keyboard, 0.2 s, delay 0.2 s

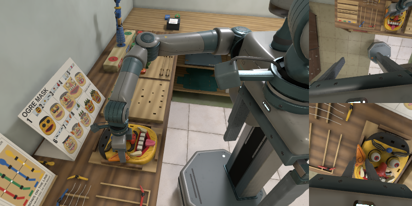R -118 757 486, 0 100 0, -4 0 100, 37. L 168 327 188, 0 100 0, -11 0 99, 128. Base. Camera 795, 1 68 73, 100 -2 0

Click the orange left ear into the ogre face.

R> f4 w1 x10
